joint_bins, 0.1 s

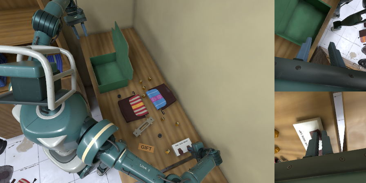R joints 76 88 -98 65 -59 67 3, 372 -613 31, 20 28 -94, -54 -77 -34, 9. L joints 144 -6 138 77 42 101 33, 454 304 356, -13 -41 -90, -95 30 0, 41. Torso joints 413. Base. Camera -8 -375 965, 47 25 -85, 57 -81 8

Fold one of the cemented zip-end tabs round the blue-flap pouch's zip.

131 127 130 136 107 132 145 21 128 128 128 128 128 128 128 94 128 128 128 128
